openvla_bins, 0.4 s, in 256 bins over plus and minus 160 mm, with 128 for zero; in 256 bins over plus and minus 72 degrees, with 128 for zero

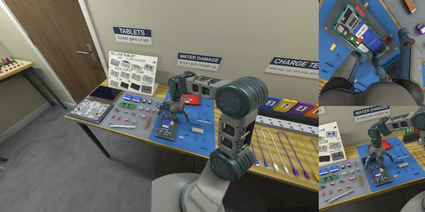R 88 69 750, 0 70 72, 30 -68 67, 0, tips 0 -9 158, 97 0 156, 0 10 158, -98 0 155. Base. Camera 632, 0 -70 -72

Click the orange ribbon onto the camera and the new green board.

128 129 129 128 128 128 0 128 128 128 128 128 128 128 128 128 128 128 128 128 128 128
